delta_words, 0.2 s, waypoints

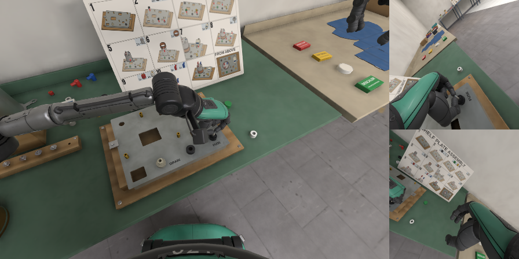R 311 132 309, 3 100 -1, -37 2 93, 36, tips 15 21 125, 24 72 125, 7 72 125, -10 40 66, -21 39 59. L 60 404 276, 6 100 4, -89 7 -44, 0, tips 18 -36 106, 19 -53 108, 7 -44 67, -10 -41 60, -22 -40 54. Base. Head -2 47. Camera 471, 0 82 58, 100 -1 0

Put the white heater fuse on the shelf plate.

R right 0 tipaway 0 open 1t500500500i500500500m500500500r500500500l501500500 L down 1 tipnear 1 tipleft 1 open 1t500503500i500498500m500501500r500500500l500499499 B500500500 E498500
